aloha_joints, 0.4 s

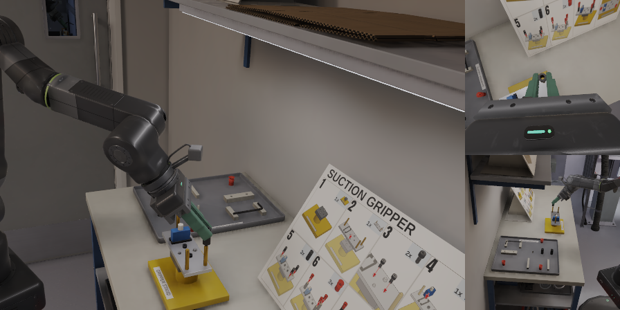R joints 63 24 76 18 45 150, 323 -541 166, 46 -41 -79, -67 -74 0, 15. Torso joints 333. Base. Camera -212 -1095 644, 68 63 -38, 69 -72 6
[1.097, 0.421, 1.331, 0.322, 0.779, 2.621, 0.13, 0.333, 0.000, 0.000, 0.000]

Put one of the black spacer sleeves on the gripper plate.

[1.092, 0.428, 1.351, 0.309, 0.753, 2.629, 0.00, 0.333, 0.000, 0.000, 0.000]
